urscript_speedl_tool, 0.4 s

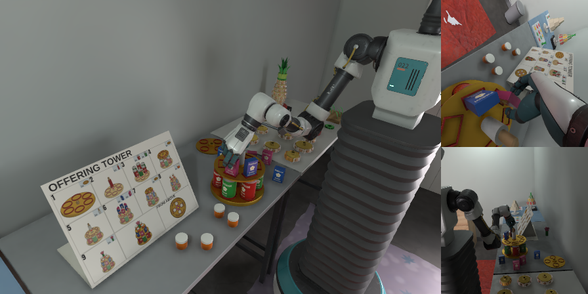R 78 548 851, -20 92 34, -54 18 -82, 38, tips 15 20 125, 23 73 126, 6 73 126, -10 41 65, -22 40 58. Base. Camera 721, 3 50 86, 100 -6 0

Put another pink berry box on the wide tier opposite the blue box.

speedl(in_tool([0.008, -0.080, -0.127, -0.13, 0.09, -0.21]), a=5)
rq_move(153)
set_thumb([0.000, 0.000, 0.000])
set_index([0.000, 0.000, 0.000])
set_middle([0.000, 0.000, 0.000])
set_ring([0.000, -0.003, 0.002])
set_little([0.002, -0.004, 0.006])
set_base([0.000, 0.000, 0.000])
